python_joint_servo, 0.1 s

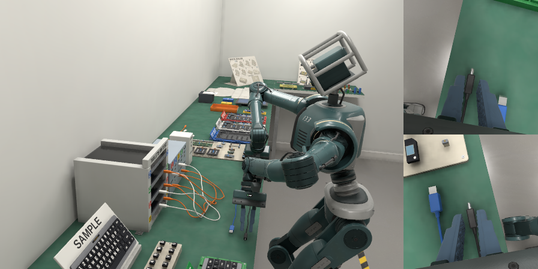R joints 102 27 -121 129 -91 94 9, 300 -194 854, -1 -51 -86, -100 1 1, 18. L joints 108 71 -129 136 -115 98 -24, 299 374 855, 0 50 -86, 100 0 0, 18. Torso joints 342. Base. Camera 253 1491 1544, 18 -93 -31, -98 -20 4
right.servo_j([1.788, 0.479, -2.105, 2.245, -1.593, 1.637, 0.160])
right.gripper.move(0.018)
left.servo_j([1.881, 1.237, -2.258, 2.374, -2.001, 1.712, -0.412])
left.gripper.move(0.018)
torso.move(0.342)
base.move(0.000, 0.000, 0.000)

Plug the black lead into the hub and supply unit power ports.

right.servo_j([1.753, 0.472, -2.136, 2.232, -1.644, 1.615, 0.167])
left.servo_j([1.790, 1.237, -2.226, 2.350, -2.051, 1.691, -0.399])
